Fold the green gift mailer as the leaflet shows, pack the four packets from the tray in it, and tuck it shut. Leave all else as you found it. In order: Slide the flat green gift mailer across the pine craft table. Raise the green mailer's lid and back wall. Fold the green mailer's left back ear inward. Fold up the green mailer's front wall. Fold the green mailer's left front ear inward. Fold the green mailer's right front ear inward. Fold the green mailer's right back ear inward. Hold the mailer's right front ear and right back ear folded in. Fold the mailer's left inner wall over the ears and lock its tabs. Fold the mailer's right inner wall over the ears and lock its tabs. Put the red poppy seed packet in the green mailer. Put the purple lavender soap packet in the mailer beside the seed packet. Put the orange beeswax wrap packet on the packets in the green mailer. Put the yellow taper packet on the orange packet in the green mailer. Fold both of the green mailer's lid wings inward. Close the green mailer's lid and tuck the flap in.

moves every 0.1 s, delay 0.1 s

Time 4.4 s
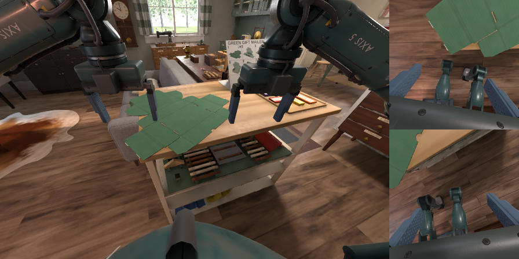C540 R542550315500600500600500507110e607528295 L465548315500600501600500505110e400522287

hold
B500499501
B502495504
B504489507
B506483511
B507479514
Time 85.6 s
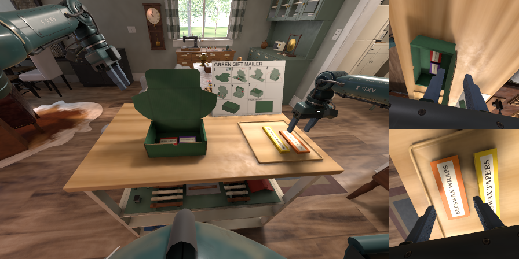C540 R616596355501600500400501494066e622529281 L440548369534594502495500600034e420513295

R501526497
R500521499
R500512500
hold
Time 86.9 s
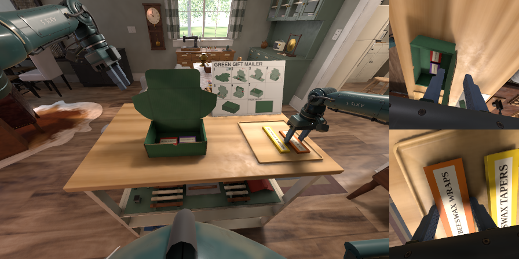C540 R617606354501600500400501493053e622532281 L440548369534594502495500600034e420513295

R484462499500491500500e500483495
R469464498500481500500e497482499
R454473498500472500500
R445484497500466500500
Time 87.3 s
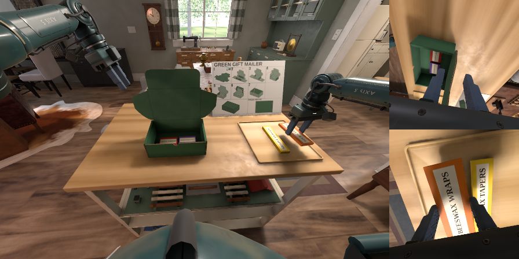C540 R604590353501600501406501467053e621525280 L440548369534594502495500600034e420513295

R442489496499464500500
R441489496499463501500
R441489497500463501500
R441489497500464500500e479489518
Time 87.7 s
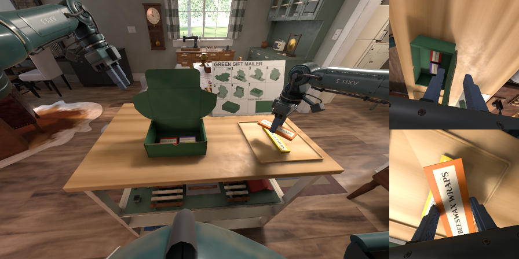C540 R582586352500600500432501426053e616522286 L440548369534594502495500600034e420513295

R441490496500464500500e476488519
R441490497500465501500
R441491498500468501500
R441492498500473500500
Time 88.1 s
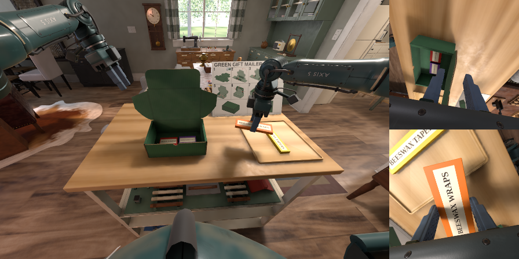C540 R553581350500600501486501401053e604519295 L440548369534594502495500600034e420513295

R440495500500481500500
R439497501500488500500e457495520
R441500502e455496518
R441501503500499501500e452500517
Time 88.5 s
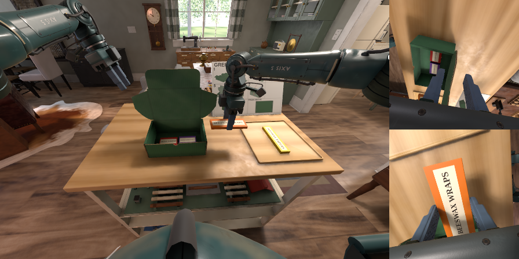C540 R530580350501600500506500400053e585517304 L440548369534594502495500600034e420513295

R441502504500500501500e450503514
R440502504
R441502503
R443502503
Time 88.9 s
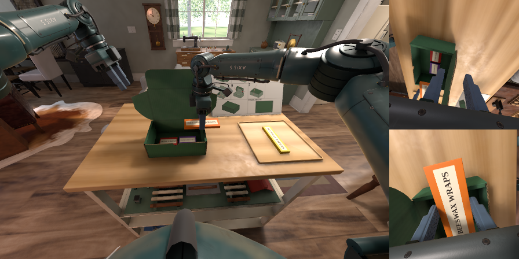C540 R500581352500600500506500400053e562519309 L440549369534594502495500600034e420513295

R453501503
R465501502
R481500502
R494500501
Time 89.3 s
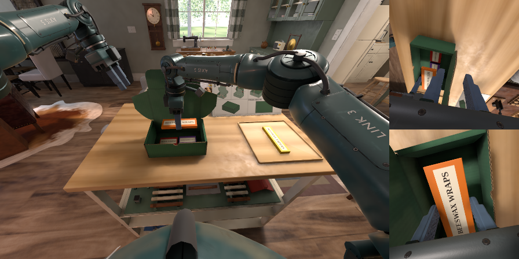C540 R484582352500600500506500400053e546523308 L440549369534594502495500600034e420513295

hold
hold
hold
hold
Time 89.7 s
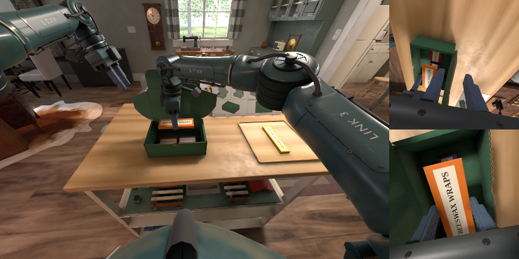C540 R484582353500600500506500400053e546523308 L440549369534594502495500600034e420513295

R500515500
R500530500
R500539500
R500539501
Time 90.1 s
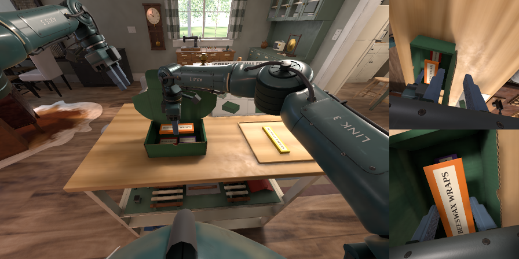C540 R484592353500600500506500400053e546528310 L440549369534594502495500600034e420513295

R500534500
R500527500501499500514
R500514500501499500511
R500504500500500500500
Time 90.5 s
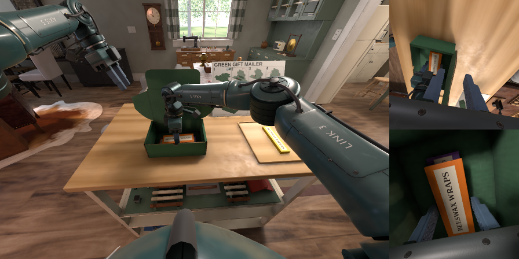C540 R484604353500600501507501400064e546534310 L440549369534594502495500600034e420513295

hold
R500500500
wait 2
R500486500
R501470500
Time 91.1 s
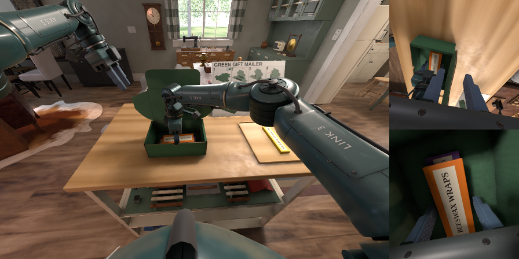C540 R484602353500600500507500400064e546533310 L440549369534594502495500600034e420513295

R504455500
R510451500500500500487e510471496
R528460501
R546475501
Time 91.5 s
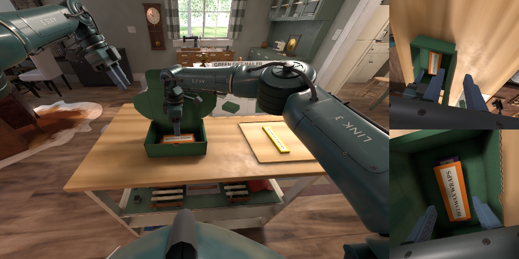C540 R490583353500600501506501400051e552522309 L440548369534594502495500600034e421513295

R557488501
R559496501
R559500501
R560500501
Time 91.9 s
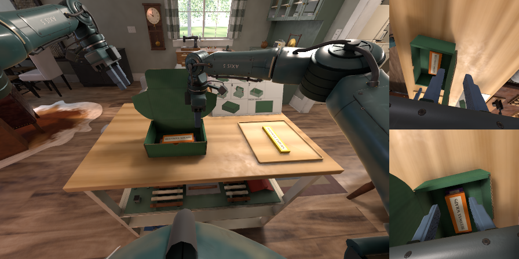C540 R512579353500600501506501400051e575518307 L440548369534594502495500600034e420513295

R561500502499501500500e546497486
R559501502499504500500
R559503503500512499500
R559505505500521499500
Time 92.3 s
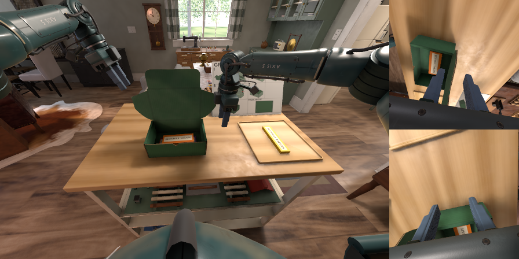C540 R538580354499600501502501400051e595518300 L440548369534594502495500600034e420513295

R555507507499531500500
R550509508499537500500
R547510508500539500500
R547509509500540500500e515503490
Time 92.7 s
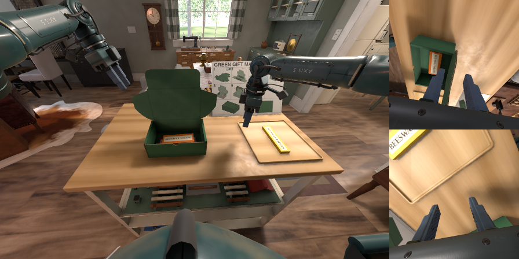C540 R564584358500600500448500415051e606521294 L440548369534594502495500600034e420513295

R546509508500540499500e512502491
R545509508500539499500e510504493
R546510508500539500500e509505495
R543509508500538500500e507506496
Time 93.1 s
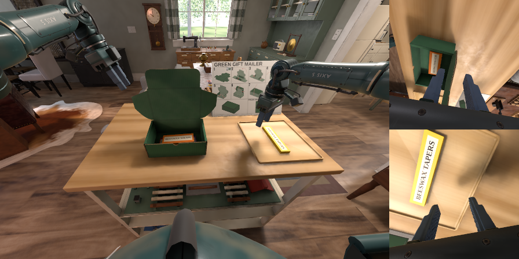C540 R582587361500600500412500452051e610523291 L440548369534594502495500600034e420513295

R537507507500532499500
R528506505500524499500
R515503503500514500500
hold
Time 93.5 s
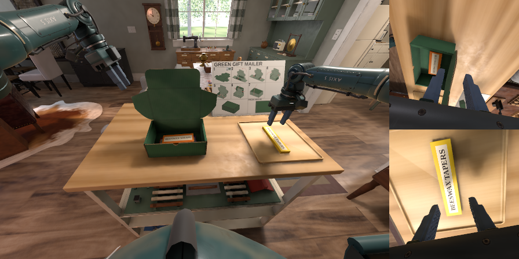C540 R597590364500600500400500494051e612525290 L440548369534594502495500600034e420513295

R500500500
hold
R500501499
R501509494
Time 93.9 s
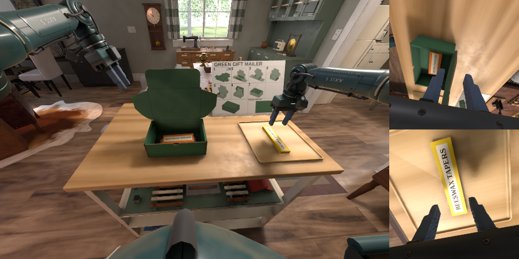C540 R597591363500600500400500496051e612525290 L440548369534594502495500600034e420513295

R502519489500499500500
R502527486
R502529487
R500526492
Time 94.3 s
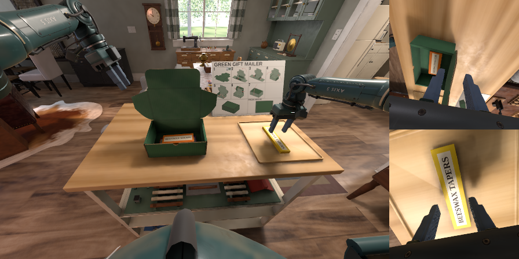C540 R598600358500600500400500495051e616528287 L440548369534594502495500600034e420513295

R500522496
R500513499
hold
hold
